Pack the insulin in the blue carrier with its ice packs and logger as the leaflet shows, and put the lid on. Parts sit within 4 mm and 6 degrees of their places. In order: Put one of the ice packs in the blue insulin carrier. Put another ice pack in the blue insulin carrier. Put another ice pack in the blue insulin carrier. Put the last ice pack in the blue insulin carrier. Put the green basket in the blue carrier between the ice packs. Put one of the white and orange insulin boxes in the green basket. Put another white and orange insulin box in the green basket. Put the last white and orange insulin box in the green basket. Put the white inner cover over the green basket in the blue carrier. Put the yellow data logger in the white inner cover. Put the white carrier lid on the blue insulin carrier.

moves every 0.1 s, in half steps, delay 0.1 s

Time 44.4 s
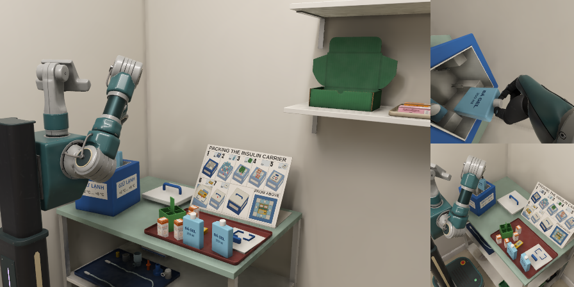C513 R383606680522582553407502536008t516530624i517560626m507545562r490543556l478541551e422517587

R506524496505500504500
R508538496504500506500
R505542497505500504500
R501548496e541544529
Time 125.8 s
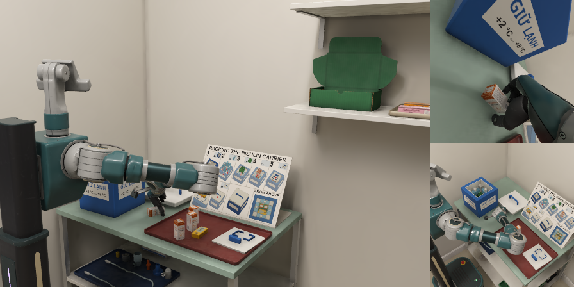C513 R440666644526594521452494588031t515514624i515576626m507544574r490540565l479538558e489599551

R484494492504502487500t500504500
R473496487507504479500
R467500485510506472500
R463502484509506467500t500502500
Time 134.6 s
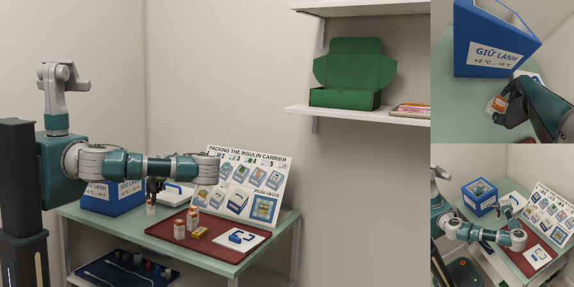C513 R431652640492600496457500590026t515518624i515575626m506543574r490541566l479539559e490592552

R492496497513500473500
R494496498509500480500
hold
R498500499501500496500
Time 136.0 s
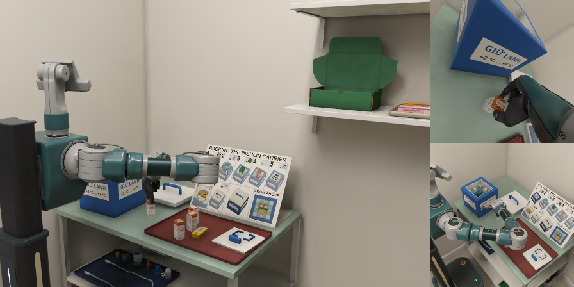C513 R431652639510599504458500591016t515524624i515567626m506543574r490541566l479539559e490591553

Rt500505499i500494498m500500499r500500499l500500499
Rt501507498i501492497m500500497r500500497l501500497
Ri501493498
Rt501508499m500500497r500500497
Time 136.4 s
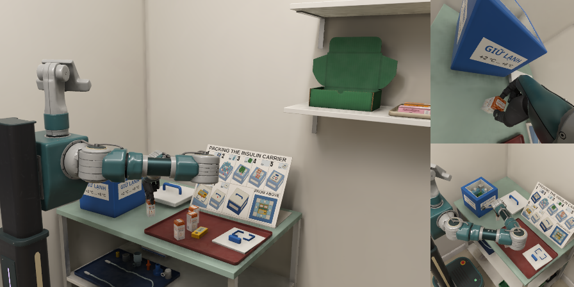C513 R431652639510599504458500591016t515524624i515565625m506543573r490541565l479539559e490591553

Rt500508499m500500497r500500497l500500498
R498496499m500500497l500500498
R498484499m500500497r500500497l500500498
R496468501
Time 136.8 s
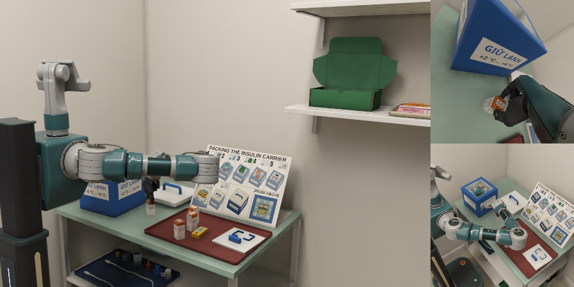C513 R431652639510599504458500591015t515524624i515565625m506544569r490540561l479539555e490591553

R490444505502504501500m500500497r500501498l500501498
R485424508500506500500
R480406510500510500500
R477396513500512500500m500501499r499501499l500501499e494444525
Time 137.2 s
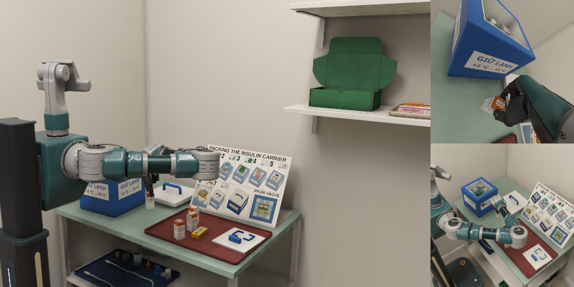C513 R430641640510599504460500592015t515525624i515565625m506544565r490541559l479540553e490587554

R472390516500512500500e489438532
R471390518500514500500e484436537
R469392517498516499500e481438538
R468392519500516500500e477436537
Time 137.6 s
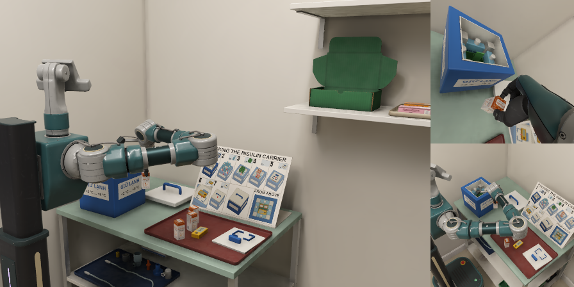C513 R425619643510599504468500595015t515525624i515565625m506544564r490542558l478541552e488575561

R463394521500518500500
R458404524500522500500
R445436532501528498500
R434468541501534498500
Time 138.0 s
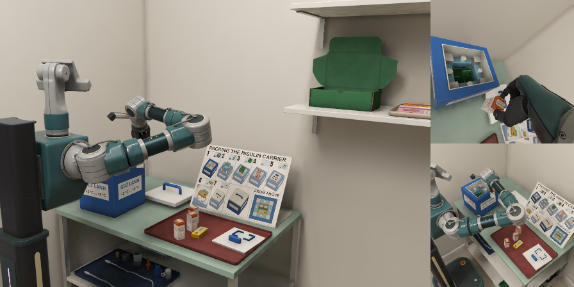C513 R418598648510599502482500598015t515525624i515565625m506544564r490542558l478541552e482561571

R425492547500538500500e428454582
R425498547500540500500
R426500545501540498500
R426500545501540498500
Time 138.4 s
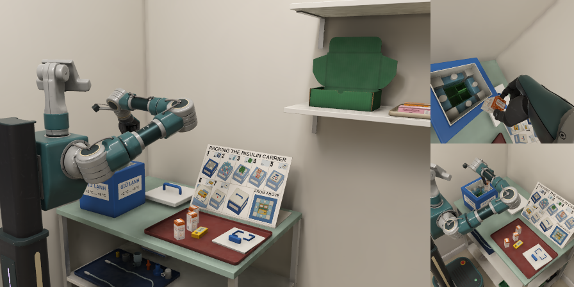C513 R404594657510599499508501600015t515525624i515565625m506544564r490542558l478541552e467551587

R428504544500538500500
R434510541502536501500
R444516534503530499500e424494544
R456520525501522498500e438498534
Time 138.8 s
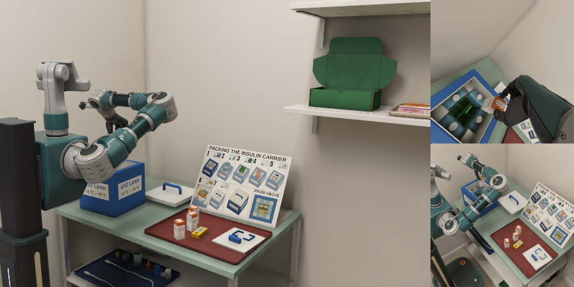C513 R390595666510599496535501594015t515525624i515565625m506544564r490542558l478541552e448547602

R472518516500514500500
R482514509500510500500
R492510504
R493506502502502501500
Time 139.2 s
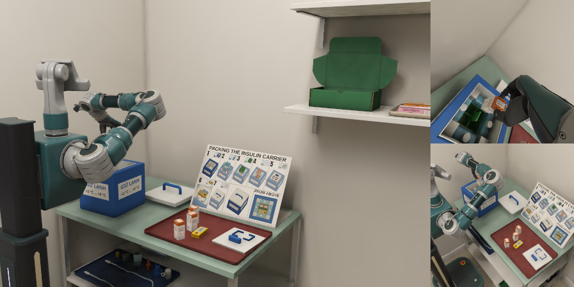C513 R383599671510599494547501588015t515525624i515565625m506544564r490542558l478541552e439547607

hold
hold
R499500497
Rt501508498i500494499
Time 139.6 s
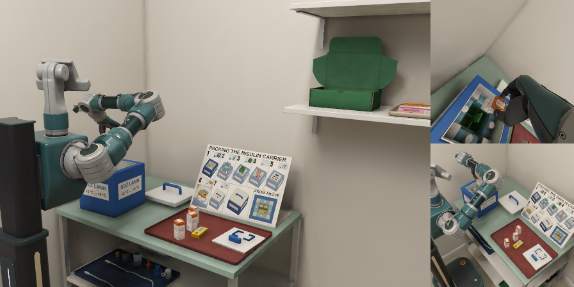C513 R383600671509599495547500588015t515525624i515565625m506544564r490542558l478541552e438548608

hold
hold
hold
Rt501506499i501491498
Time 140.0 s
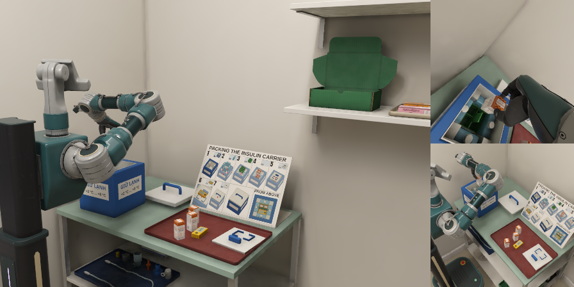C513 R383600671509599495547500588015t515526624i515567626m506544564r490542558l478541552e438548608

R499500496
hold
hold
hold
R498510499498500499500
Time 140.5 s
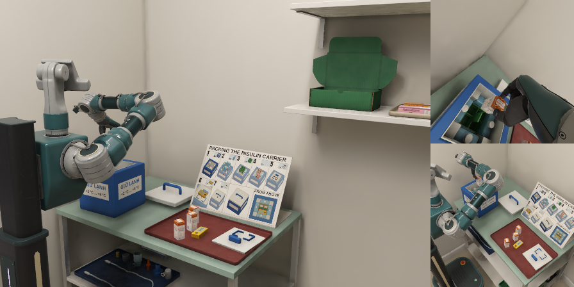C513 R383600671509599495547500588015t516525624i515566626m506544564r490542558l478541552e438548608

R497524501496498499500
R497540503496498501500
R497548501
R496554499e504538514
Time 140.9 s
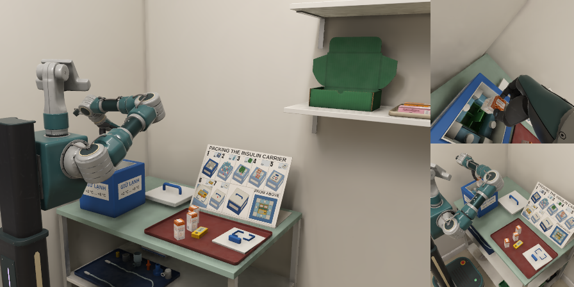C513 R383604671509599493547502588015t516525624i515566626m506544564r490542558l478541552e438550609

R496552499e508548515
R499552497e508548513
R501548496e508552513
R502546494e511552510
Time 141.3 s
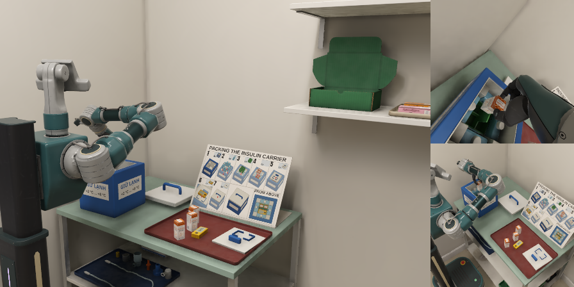C513 R382615671509599493547502588015t516525624i515566626m506544564r490542558l478541552e439559612

R503542497t499507498i501492498e508540507
R503534497e505526504
R501528496e503520503
R499524497e503522503
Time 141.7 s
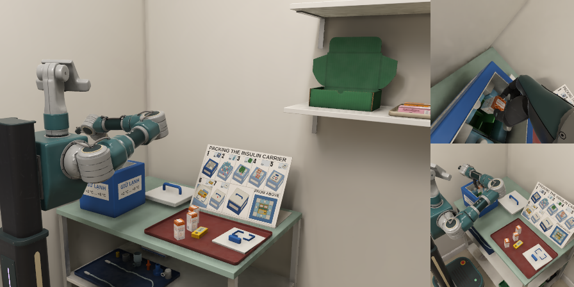C513 R383623671509599493547502588015t515525624i515566626m506544564r490542558l478541552e441567613

R498524499e503532505
R498526499e503536505
R500526500e503532503
R500526500e501528503
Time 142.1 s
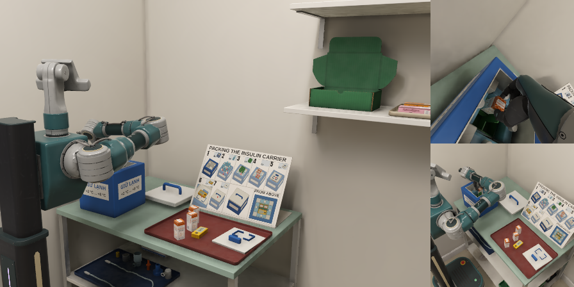C513 R383630671509599492547502588015t515525624i515566625m506544564r490542558l478541552e442573614

R498524499e499518502
R498516499
hold
hold
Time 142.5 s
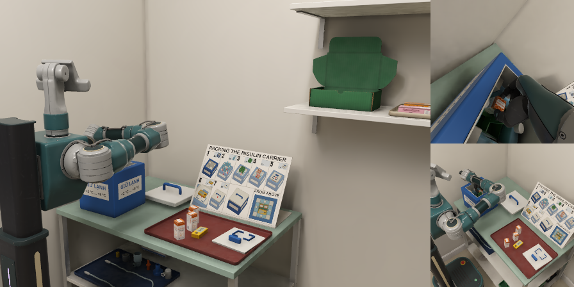C513 R383634671509599493547502588015t515525624i515565625m506544564r490542558l478541552e441577615

Rt501505499i501495499
Rt500502500i500498500
Rt500499500i500501500
Rt500499500i500502500
Rt500499500i500503500
Rt500499500
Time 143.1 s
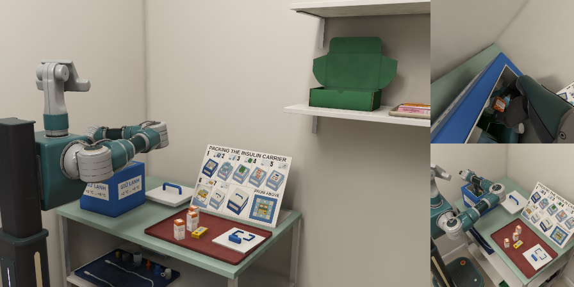C513 R383634671509599493547502588017t514522624i515565625m506544564r490542558l478541552e442577615

hold
Ri500504500
hold
Rt500501500i499505501
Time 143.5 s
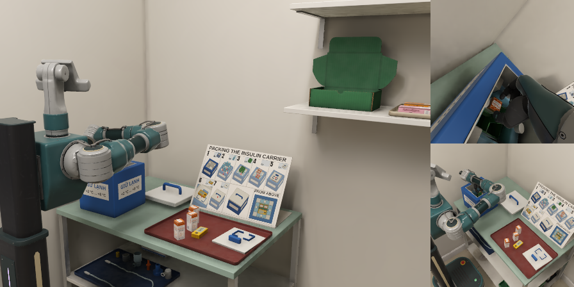C513 R383634671509599493547502588019t514521624i515565625m506544564r490542558l478541552e442577614

R498496499t500502500i499505501
R501480498i499506501
R503460499
R506432494i500501500
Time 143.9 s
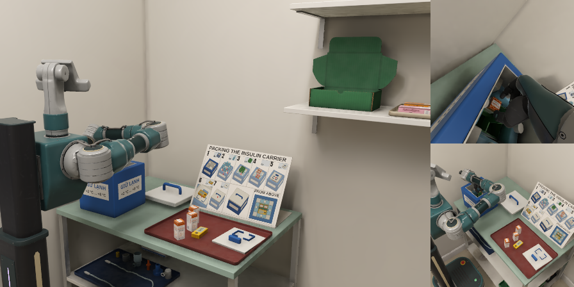C513 R383633671509599493547502588019t515523624i515569625m506544564r490542558l478541552e442576614

R516412489i501500500m500499504r500500502l500499503
R537412477500502500500m500499507l500499504
R560426465500506500500m500499507r500499506l500499503e553458463
R580458455500508500500m500500505
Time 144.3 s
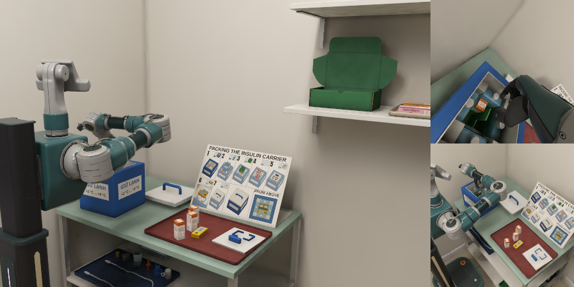C513 R387617669509599493547502588019t515523624i515571626m506543568r490542559l478540555e446569611

R591488448500508500500t500499500r500499504l501500502
R596514446498508499500m500500502r500499503
R596522446499508497500r500500502
R594528447501506498500r500500501l500500502e577516427
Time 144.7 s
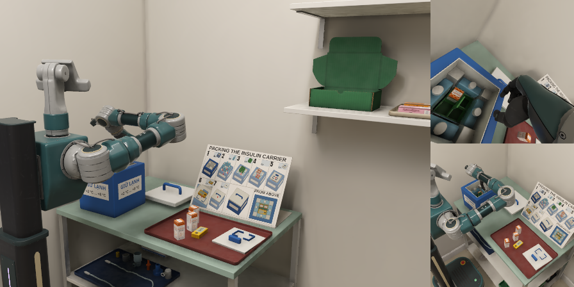C513 R406613659508599493552502585019t515523624i516571626m506543573r490540565l478540557e462567600

R591532448500506500500e573516421
R591534448500508500500
R591536448498508499500m500501501
R591536450500508500500l501499501
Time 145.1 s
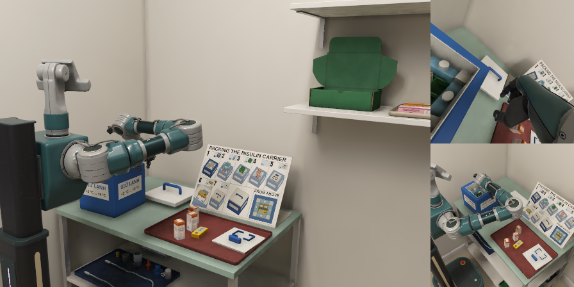C513 R426619648508599493556501583020t514523624i516571626m506543573r490540566l478540559e477571584

R591538450500508500500
R591538450501508498500e541522402
R589538450501508498500e537520396
R589538450501508498500e529520396
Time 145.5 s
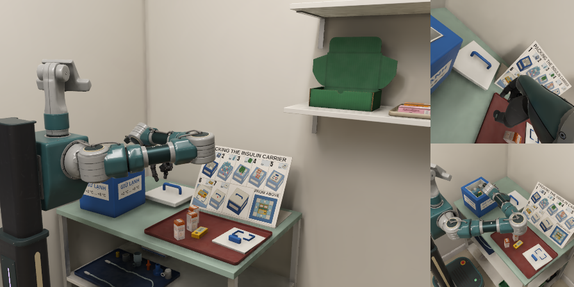C513 R446627637508599492561501579020t514523624i516571626m506544574r490540566l479539560e487577564

R591538450500506500500
R588538451500506500500
R581534453500506500500
R566528461501506498500
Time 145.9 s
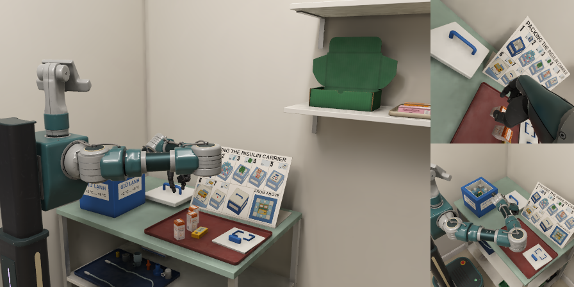C513 R465635627507599493565501576020t514523624i516571626m506544574r490540566l479539560e492581542

R552520471501506498500
R534514482
R521508488
R511504491
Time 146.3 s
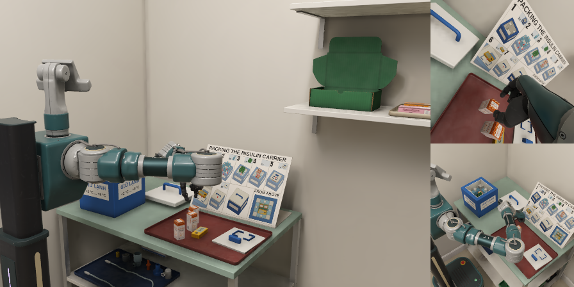C513 R476641620507599492567501574020t514523624i516571626m506544574r490540566l479539560e492584530

R506502494
hold
R500500500
hold
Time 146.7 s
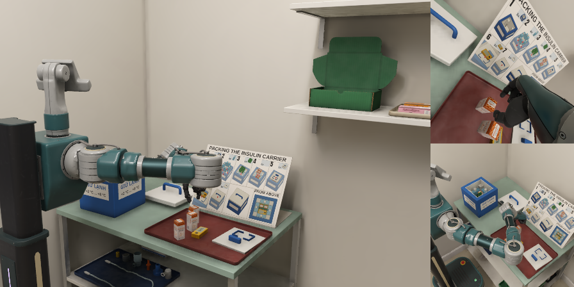C513 R479641619507599492567501574020t514523624i516571626m506544574r490540566l479539560e491585528

hold
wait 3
R496498501
hold
R496498501
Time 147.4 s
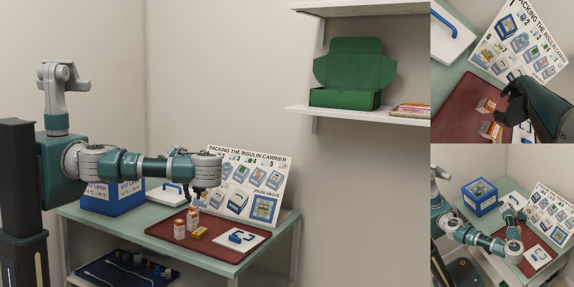C513 R479641619507599492567501574020t514523624i516571626m506544574r490540566l479539560e491585528

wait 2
R496500499t500497500i499503500
R496504501t500496500
R496512501
R496520501502502501500
R497528501i500501500e500506500
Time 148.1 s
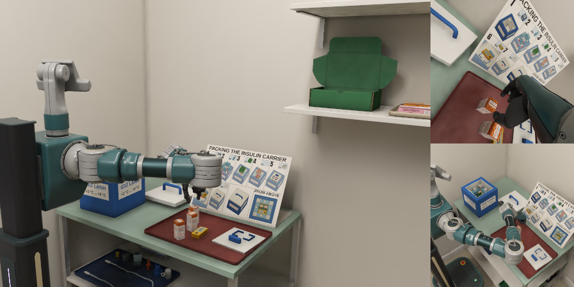C513 R478642620507599492567501574024t514519624i515574626m506544574r490540566l479539560e491585529

R497532501e501502503
R496530501
R496522499
R498512499
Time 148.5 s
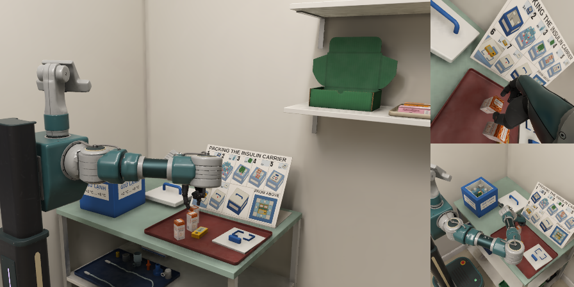C513 R478649620507600493568500573026t514519624i515575626m506544574r490540566l479539560e492586530

hold
R498500499
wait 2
Rt501505501i500494500
hold
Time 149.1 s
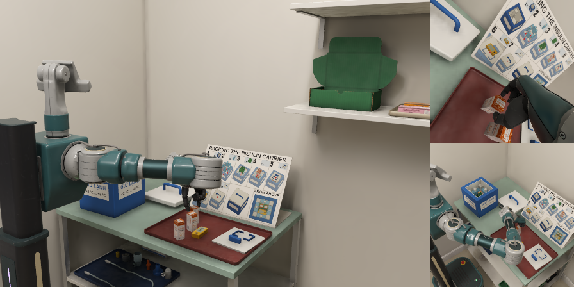C513 R478651620507600493568500573026t514519624i515575626m506544574r490540566l479539560e492587530

Rt500505500i500494500
Rt500506500i500494500
Rt500506500i500494500
Rt500505500i500496500
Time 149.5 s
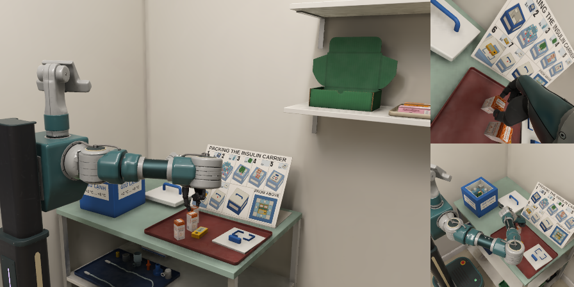C513 R478651620507600493568500573017t515524625i515568626m506544574r490540566l479539560e492587530

Rt500503499i500494499m500500499l500500499
Rt500507498i501491497m500500497r500500497l500500498
R498490499t501507498l501500497
R496476501t501510498i502490498m500500497r500500497
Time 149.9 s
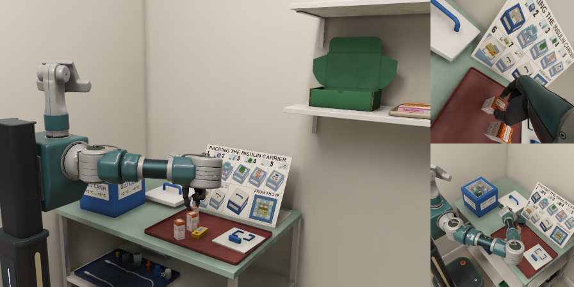C513 R478651620507600493568500573015t515525625i515566626m506544573r490540564l479539558e492587530

R491454503m500500497r500500497l501501497
R484434505500498500500m500500497
R472420514m500500497r500500497l500500498
R457412521501496498500m500500497r500501497l500500498
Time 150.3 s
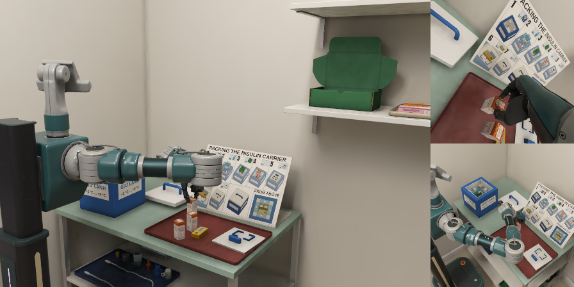C513 R476640621507600493568500574014t515526625i516566626m506544569r490540561l479540555e492584530

R441414531500496500500
R431420536498494499500m500500497l500501498e496458568
R422432539498494499500
R416440542500494500500r500501499l500501499
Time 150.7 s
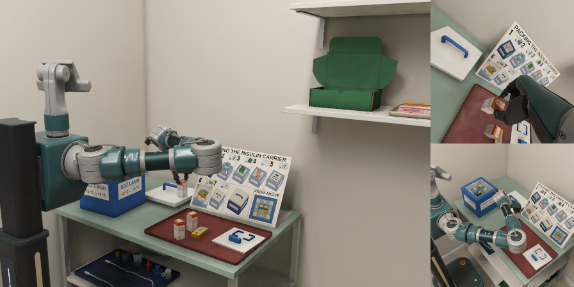C513 R464623627508599493565500576014t515526625i516566626m507544566r490541558l479540553e492578540

R411446544500494500500
R411448546500492500500
R409452545500492500500e466460590
R409454545500492500500e461458586
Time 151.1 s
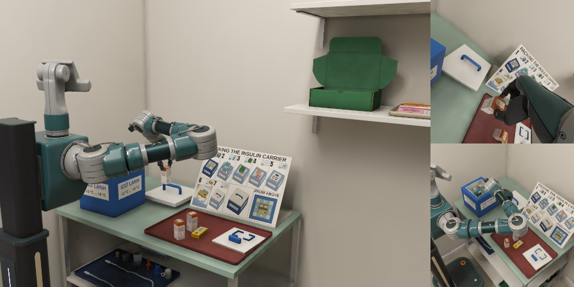C513 R446612637508599494561500579014t515526625i516566626m507544565r490542558l478541552e488570559

R409452545500492500500
R409454545500494500500
R409454545500494500500
R408456547502492501500
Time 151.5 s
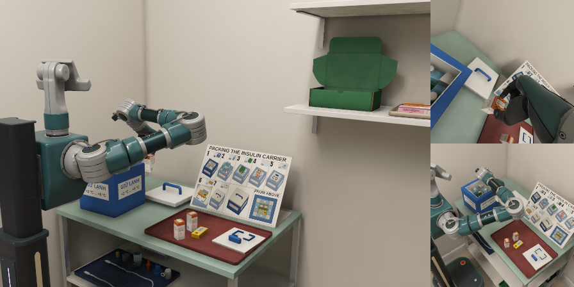C513 R430604645509599494558500582014t515526625i516566626m507544565r490542558l478541552e478562578

R406466547502492501500e435470567
R404478548500492500500e429474567
R406492547500492500500e425472559
R413500545502492501500e430468546
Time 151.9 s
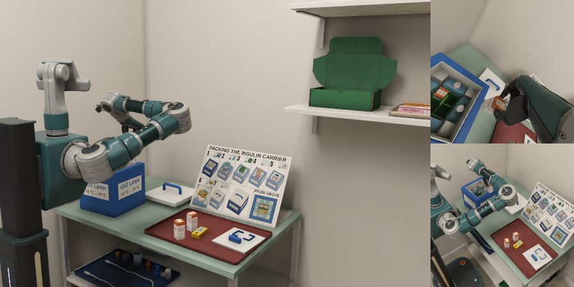C513 R411597655509599494553500585014t515526625i516566626m507544565r490542558l478541552e464556593

R427506537502494501500e439478537
R441510526
R458512520500496500500
R472510514
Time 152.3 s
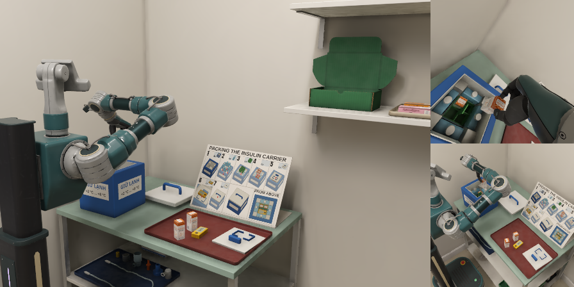C513 R395598664509599495549500587014t515526625i516566626m507544565r490542558l478541552e451551602

R482506509
R486504504
hold
hold
